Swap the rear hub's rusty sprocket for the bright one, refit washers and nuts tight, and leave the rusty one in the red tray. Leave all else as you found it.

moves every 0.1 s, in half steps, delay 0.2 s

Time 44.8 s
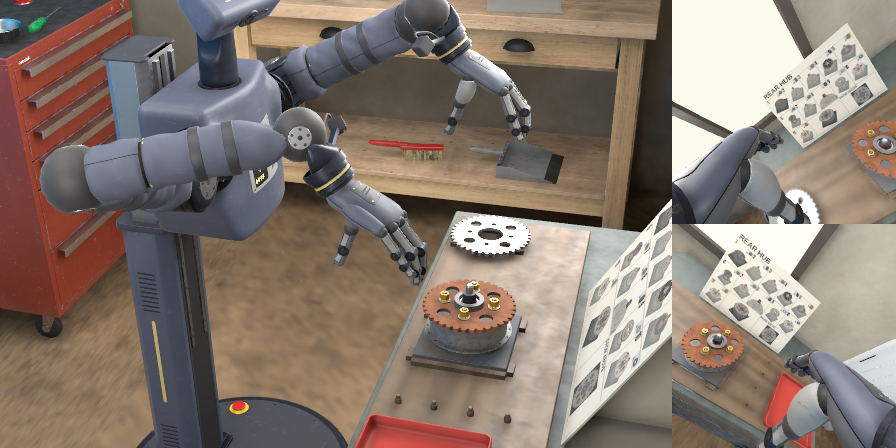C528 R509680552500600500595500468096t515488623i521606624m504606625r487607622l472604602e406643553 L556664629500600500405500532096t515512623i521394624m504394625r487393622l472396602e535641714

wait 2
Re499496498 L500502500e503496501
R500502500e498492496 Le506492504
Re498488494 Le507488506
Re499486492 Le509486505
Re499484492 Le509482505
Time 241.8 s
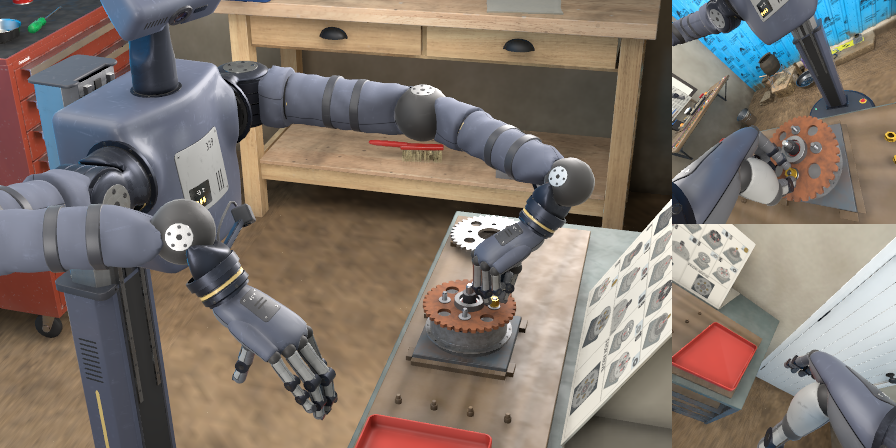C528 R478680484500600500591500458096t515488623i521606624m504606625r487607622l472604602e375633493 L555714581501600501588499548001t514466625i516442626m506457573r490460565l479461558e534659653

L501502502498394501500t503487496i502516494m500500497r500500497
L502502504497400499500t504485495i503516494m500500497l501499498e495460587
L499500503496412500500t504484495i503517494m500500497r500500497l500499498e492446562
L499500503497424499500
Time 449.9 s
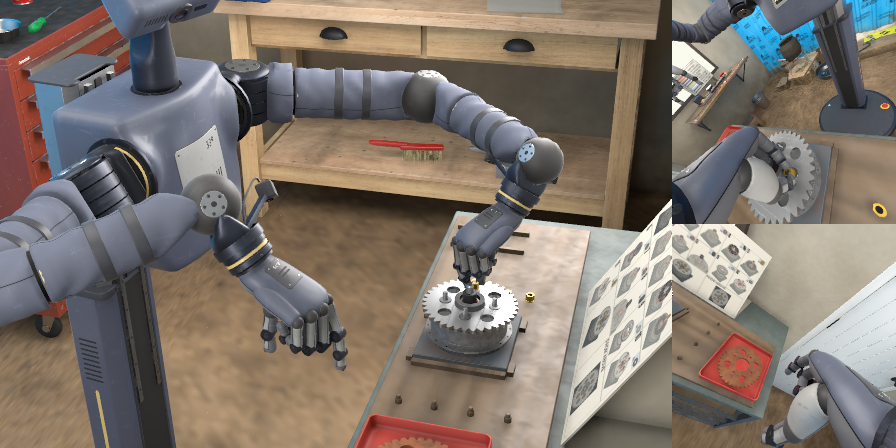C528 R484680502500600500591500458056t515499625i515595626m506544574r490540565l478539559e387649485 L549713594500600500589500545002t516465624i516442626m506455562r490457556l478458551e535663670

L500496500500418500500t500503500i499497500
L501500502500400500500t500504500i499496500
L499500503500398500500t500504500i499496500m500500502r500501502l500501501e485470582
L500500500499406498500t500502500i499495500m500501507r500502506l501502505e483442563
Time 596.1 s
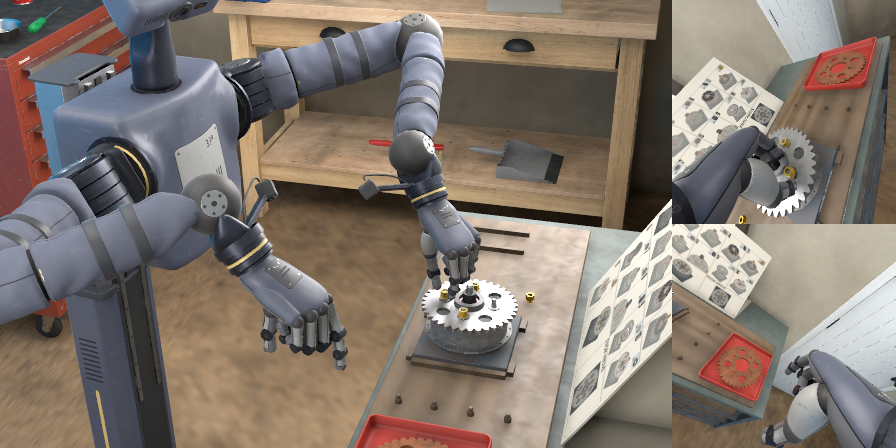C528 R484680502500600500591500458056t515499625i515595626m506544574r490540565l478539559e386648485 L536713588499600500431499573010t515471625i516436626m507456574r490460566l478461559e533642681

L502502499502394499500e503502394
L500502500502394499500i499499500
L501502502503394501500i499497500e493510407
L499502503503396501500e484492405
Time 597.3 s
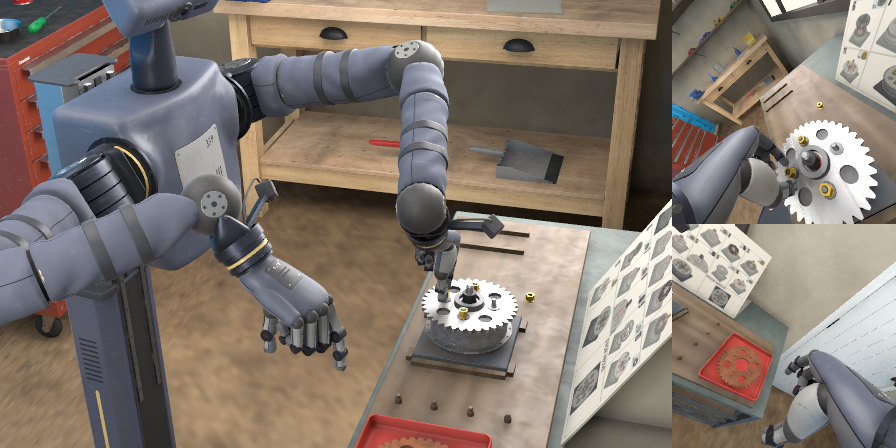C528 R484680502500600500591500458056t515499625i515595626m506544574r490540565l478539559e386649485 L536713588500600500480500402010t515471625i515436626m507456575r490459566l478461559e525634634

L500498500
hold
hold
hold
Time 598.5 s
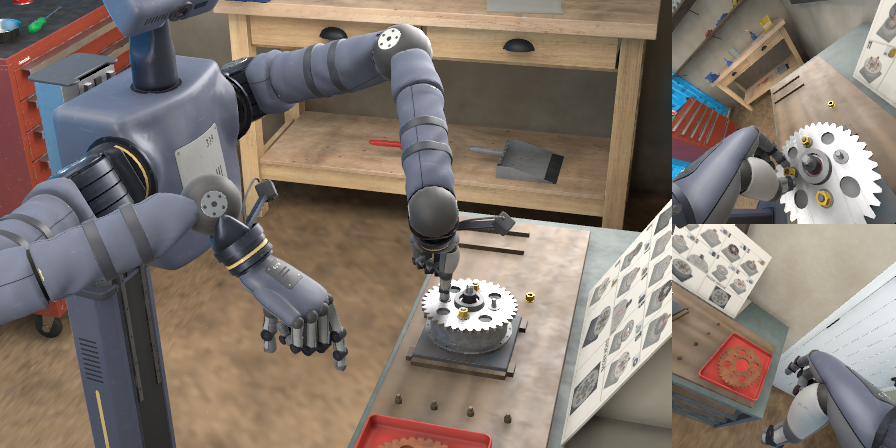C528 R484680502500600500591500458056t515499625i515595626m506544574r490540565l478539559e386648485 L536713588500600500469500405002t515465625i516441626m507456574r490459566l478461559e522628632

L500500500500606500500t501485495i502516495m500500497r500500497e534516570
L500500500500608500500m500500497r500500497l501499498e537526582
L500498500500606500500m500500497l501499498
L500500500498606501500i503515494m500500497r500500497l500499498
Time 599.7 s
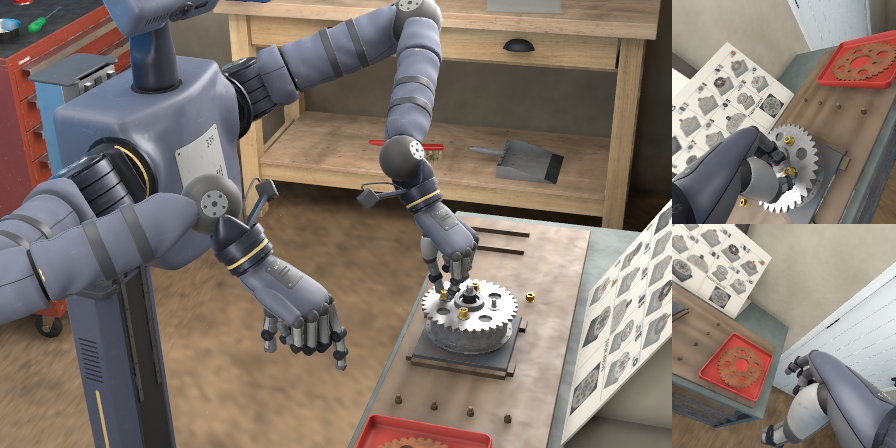C528 R484680502500600500591500458056t515499625i515595626m506544574r490540565l478539559e386648485 L536714588500600501448500585000t514464624i517441626m507456564r490459557l478459552e530629681

L500498500500552500500e499504509
L500498500500548500500e510544519
L500498500500548500500e516572528
L500500500500558500500e517590525
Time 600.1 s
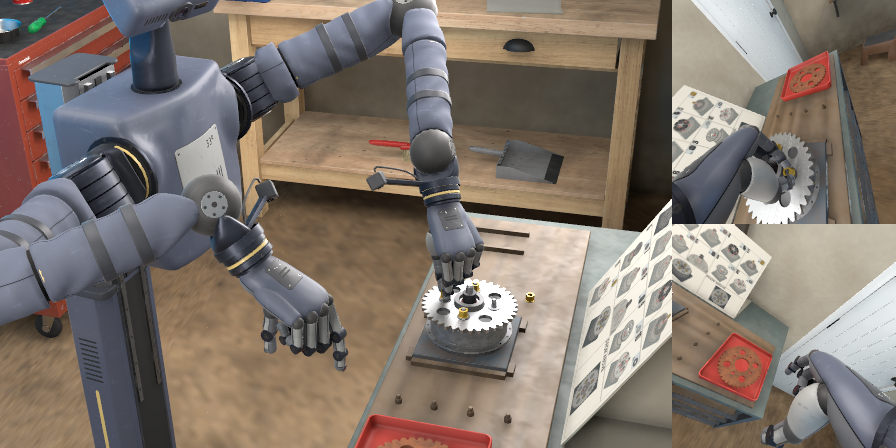C528 R484680502500600500591500458056t515499625i515595626m506544574r490540565l478539559e386649485 L536714588500600501486499599001t514465624i517442626m507455562r490458556l478459551e530631684

L498498501498568501500e516604513
L498498501498574501500e514602492
L498500501500586500500
L498498501500598500500
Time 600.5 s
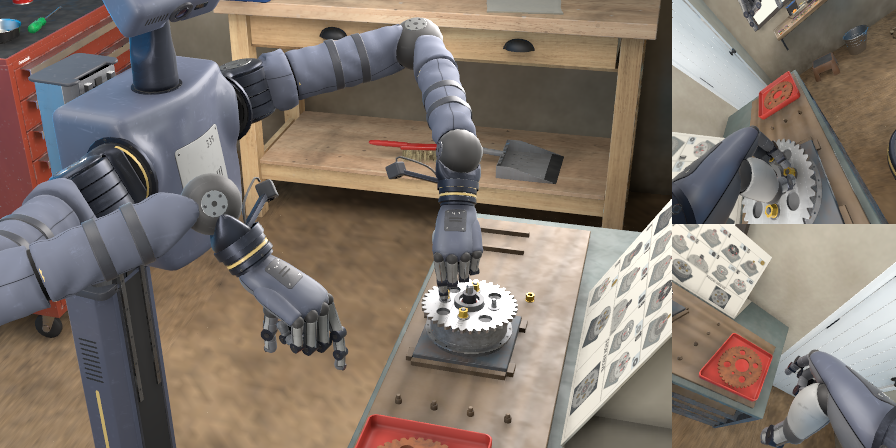C528 R484680502500600500591500458056t515499625i515595626m506544574r490540565l478539559e386649485 L536714588500600500533500594001t515464624i517442626m507455562r490458556l478459551e533652686

L498498501500592500500t504485495r500499499
L498498501500574500500
L498498501500544500500
hold
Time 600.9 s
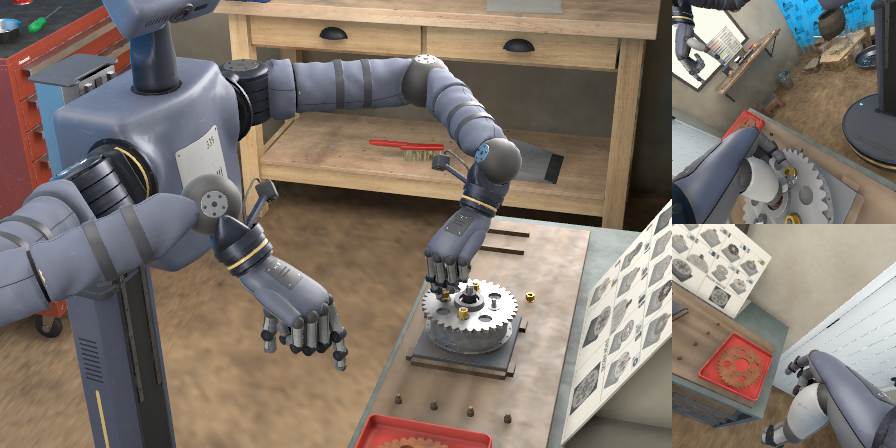C528 R484680502500600500591500458056t515499625i515595626m506544574r490540565l478539559e387649485 L536714588499600500584501555001t515465624i517442626m507455562r490457556l478459551e535660672

hold
L499496503t502487496i501513496
L498492501502496499500t501495499i500505499
L498492501501474497500t500501500i501500500e499484524
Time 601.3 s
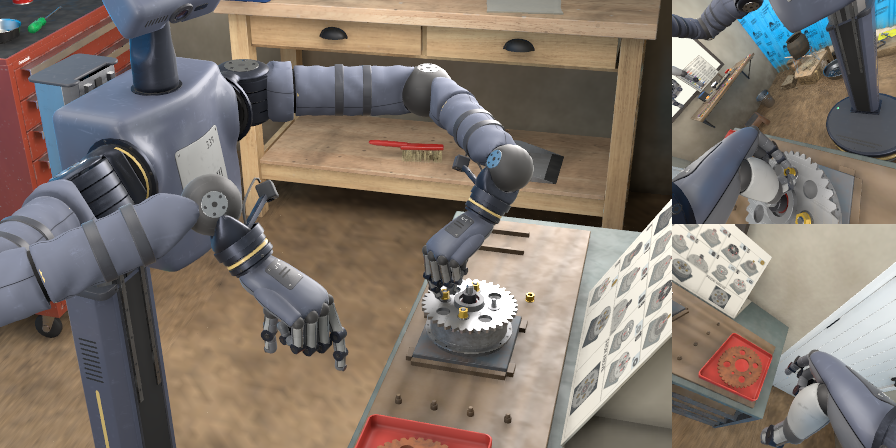C528 R484680502500600500591500458056t515499625i515595626m506544574r490540565l478539559e387649485 L536714588499600500587501549002t515465624i516442626m507455562r490457556l478459551e535660670

L499494503499448498500t501502500i501498500e498484546
L499496503500424500500t500502499i500497499
L499500503500408500500t500503500i499496500
L500500500497410499500t500504500i499496500m500501504r500501504l500501502e487460562
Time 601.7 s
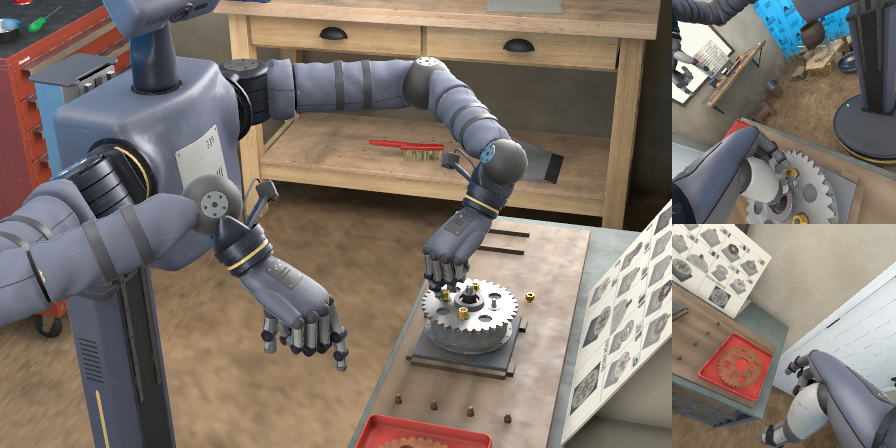C528 R484680502500600500591500458056t515499625i515595626m506544574r490540565l478539559e386649485 L536713588500600501565499576005t515467625i517440626m507455562r490457556l478459551e534657679

L500500500497418499500t500503500l500502505e487442542
L500498500500426500500t500501500m500501508r500502507
L497498499500432500500m500500504
L498500501500436500500r500500503l500500502e493450499
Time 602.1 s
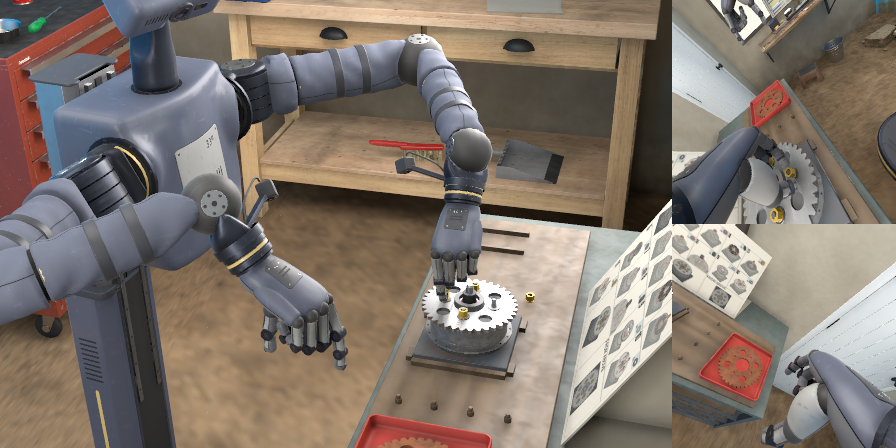C528 R484680502500600500591500458056t515499625i515595626m506544574r490540565l478539559e386649485 L536713588500600500515500599010t515471624i516436626m507456566r490458559l478460554e532647688

L500500500500438500500m499500502r500500502
L500500500500434500500r500500502l501500502
L500502500500430500500
L502500499498424501500m500500502r500500502l501500502e507502465
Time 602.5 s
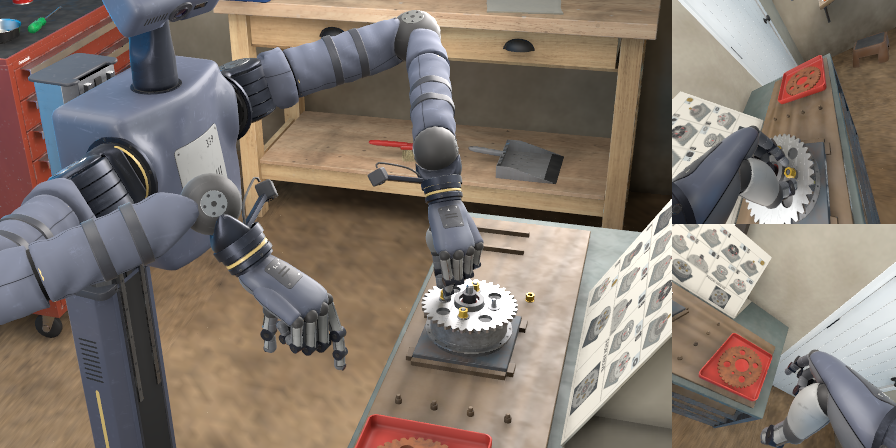C528 R484680502500600500591500458056t515499625i515595626m506544574r490540565l478539559e386648485 L536713588500600501461499592010t515470625i516436626m506456570r490459564l478461557e531640687

L502500499500412500500m500500502
L501498497500402500500i499500500m500500502e510496422
L499500498500396500500i499499500m500500502
L501500497502394499500e503498399
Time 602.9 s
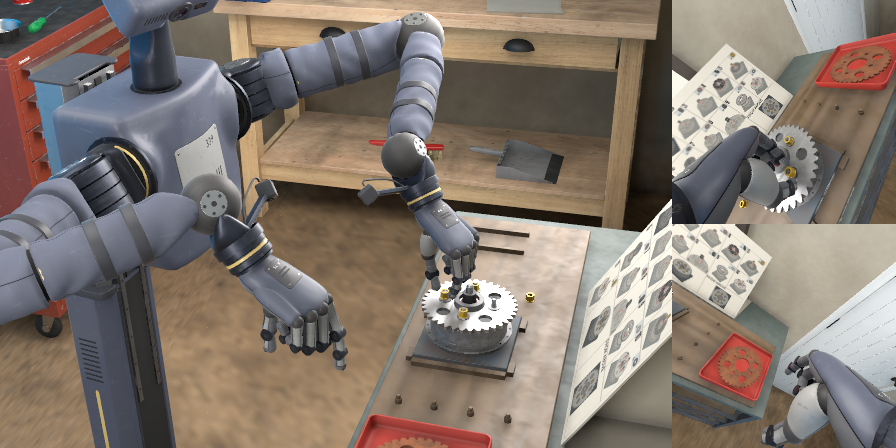C528 R484680502500600500591500458056t515499625i515595626m506544574r490540565l478539559e386648485 L536713588499600500419499559009t515470625i516437626m506456572r490459566l479461559e533640676

L500502500502394499500
L501500502502394499500i499497500
L499502503503396501500e487500412
L498502501503396503500e475472411
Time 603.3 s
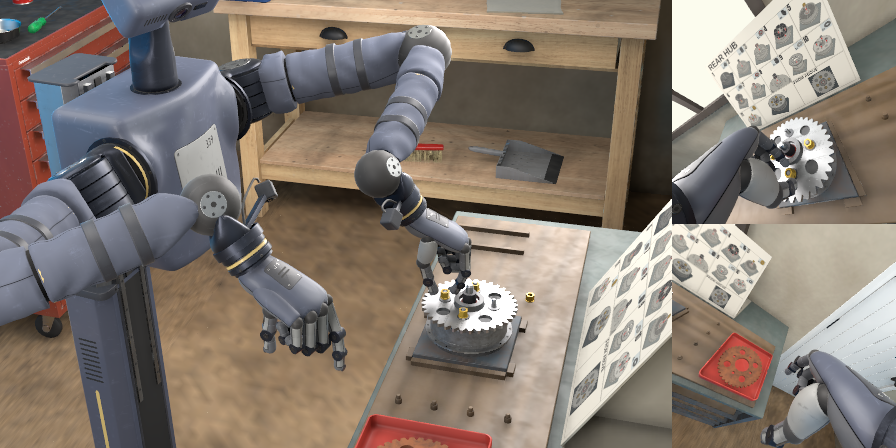C528 R484680502500600500591500458056t515499625i515595626m506544574r490540565l478539559e386649485 L536712587500600499401500484009t515470625i515437625m506456574r490459566l479461559e533642656

L499500498503394501500e477482425
L497498499501398502500e481500441
L498500501501410502500e484498457
L501500502501426502500e483486464
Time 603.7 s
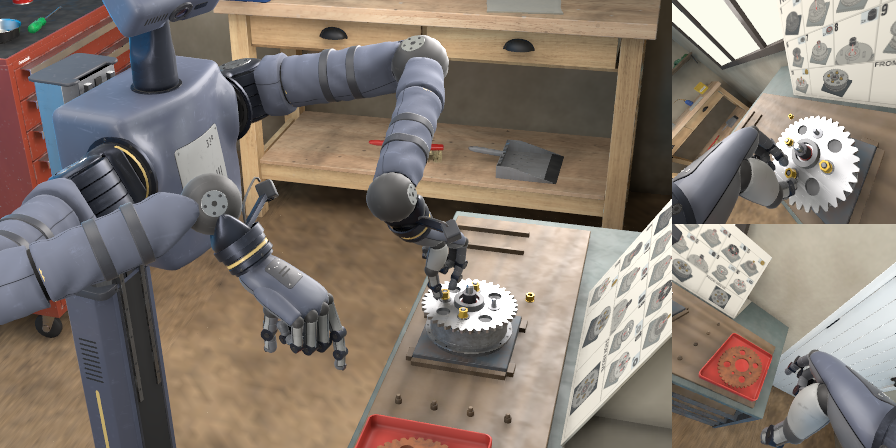C528 R484680502500600500591499458056t515499625i515595626m506544574r490540565l478539559e386648485 L536713588500600500441500419010t515470625i515436625m506456574r490459566l479461559e529639640

L500500500500450500500e470452460
L500500500500468500500e464440461
L500496500500484500500
hold
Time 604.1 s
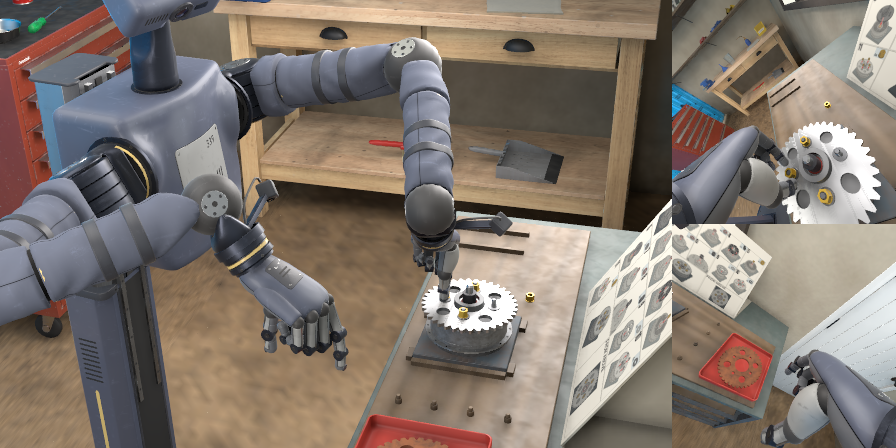C528 R484680502500600500591500458056t515499625i515595626m506544574r490540565l478539559e386648485 L536713588500600500488500401010t515470625i515436625m506456574r490459566l479461559e523631632

hold
hold
L500500500500500500500
hold
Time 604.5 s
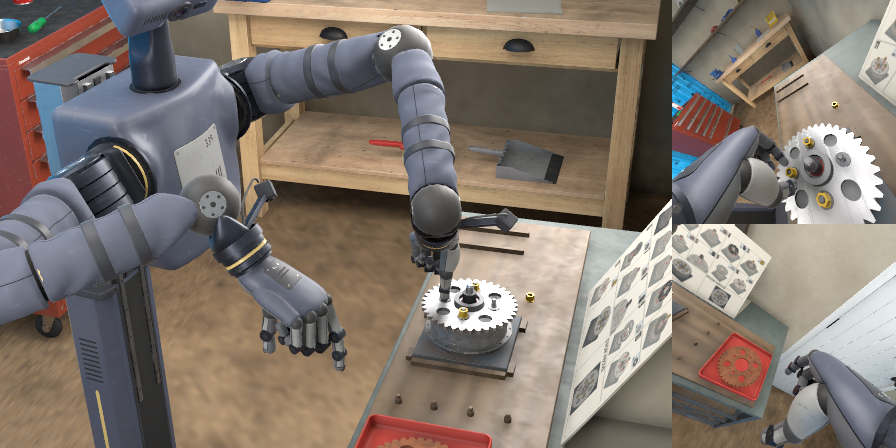C528 R484680502500600500591500458056t515499625i515595626m506544574r490540565l478539559e386648485 L536713588500600500490500400010t515470625i515436625m506456574r490459566l479461559e522630632

L497502499t500494500i501504501
L500506500
L503506501500502500500t500494500i501505500
Lt500495500i501507500
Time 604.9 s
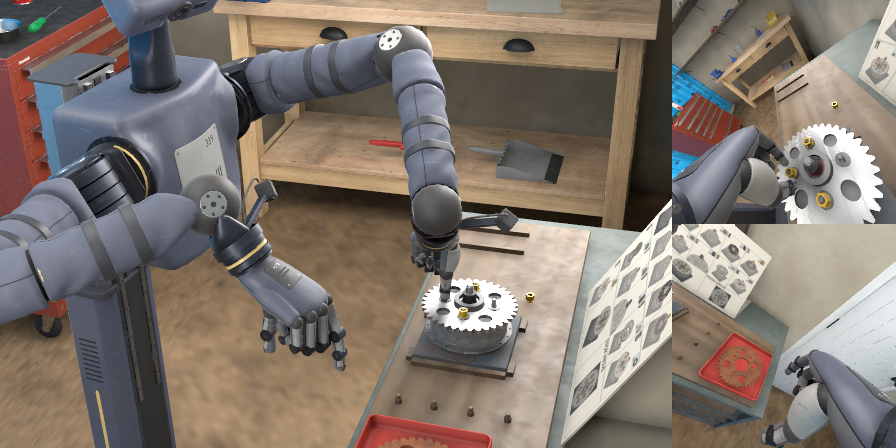C528 R484680502500600500591500458056t515499625i515595626m506544574r490540565l478539559e386648485 L536713588500600500490500400006t515468625i515437626m506456574r490459566l479461559e523631631

L498500501500516500500t500499499i500503499
L498500501500540500500t501493498i501507498m500500499r500500499e493480505
L501500502500566500500t501488496i502512495m500500497r500500497l500500497e499478518
L501500502500590500500t500484494i502515494e517494541
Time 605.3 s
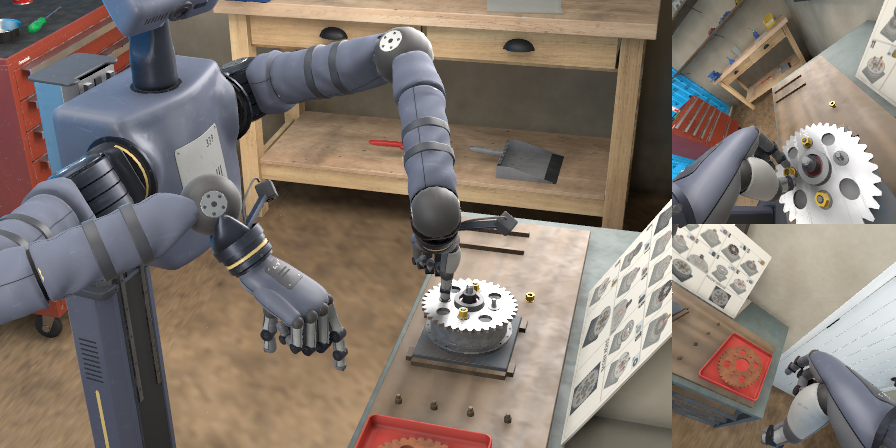C528 R484680502500600500591500458056t515499625i515595626m506544574r490540565l478539559e386649485 L536714588500600500476500403002t516466625i516440626m506456574r490459566l479461559e522629632

L500500500500602500500m500500497r500500497e533514562
L500500500498606501500m500500497r500500497l501499498e533514573
L501498502498606501500t501485495m500500497l501499498
L501498502499606498500m500500497r500500497l501499498
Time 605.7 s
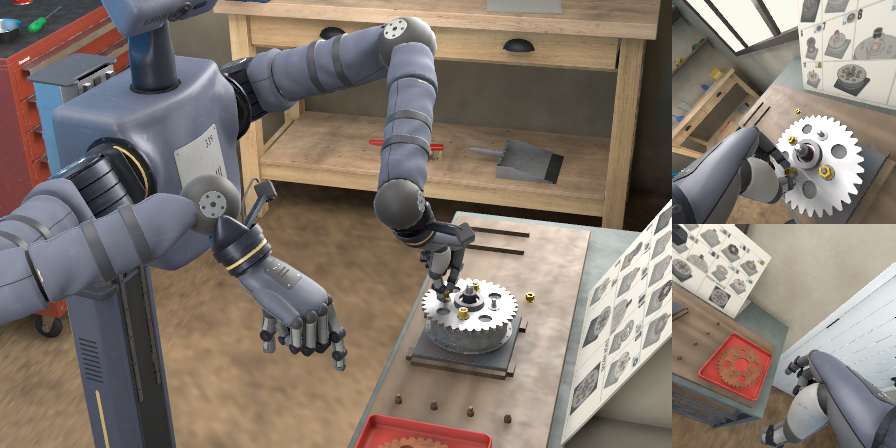C528 R484680502500600500591500458056t515499625i515595626m506544574r490540565l478539559e386648485 L536714588500600501423500436000t515464624i516441625m506456571r490459563l479460556e527630644

L500498500499606498500m500500497r500500497l500500498e510484585
L500498500500606500500
L500498500498606501500m500500497r499499497l500500498e505498598
L500500500498606501500t500487496i502512497m500500497l500499498
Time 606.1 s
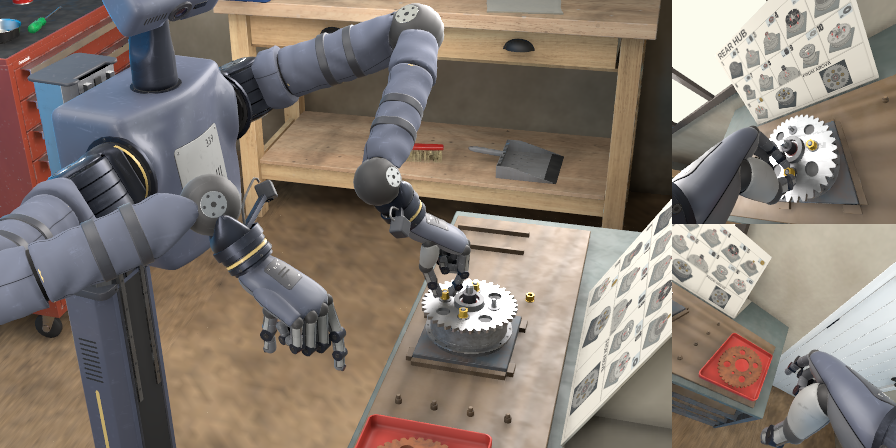C528 R483680502500600500591500458056t515499625i515595626m506544574r490540565l478539559e386648485 L536713588500600501402500520001t516464624i516442625m506456567r491459559l479460553e530627662

L501500502500600500500t500486495i502513496e495498580
L499500503500586500500t501485495i503514495m500499498r500499499l500499499
L499500503499576503500r500499499
L501500502499566503500i502515494e486472508
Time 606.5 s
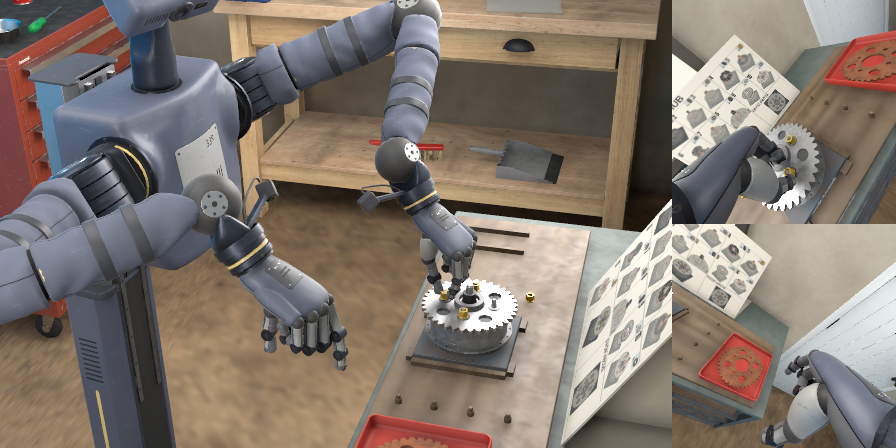C528 R484680502500600500591500458056t515499625i515595626m506544574r490540565l478539559e386648485 L536714588501600501441500581001t515464624i516441626m506456564r490458557l478459552e529627678

L500498500498552501500
L502498499500542500500e503508507
L502498499500542500500e516552528
L503500501500544500500e521576539
